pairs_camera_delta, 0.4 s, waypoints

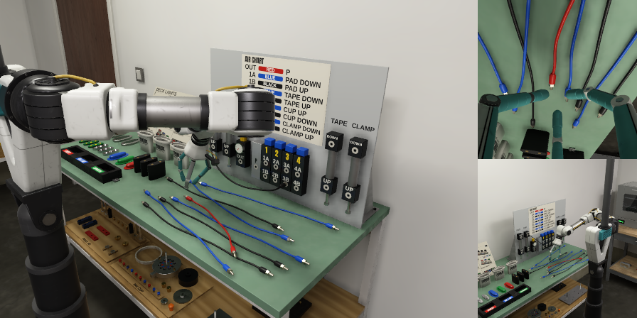R -183 85 1289, -28 71 65, -90 5 -44, 30, tips 0 -21 200, 18 11 200, -19 11 200. Base. Camera 668, 1 -92 -38

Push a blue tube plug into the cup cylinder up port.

position x=-21 y=-4 z=+79 rotation rx=+3.4 ry=-18.5 rz=-5.9 grip=+1 thumb thumb_x=+0 thumb_y=+0 thumb_z=+0 index index_x=+0 index_y=+0 index_z=+0 middle middle_x=-1 middle_y=+1 middle_z=+0 | base forward=+0 left=+0 turn_left=+0.0
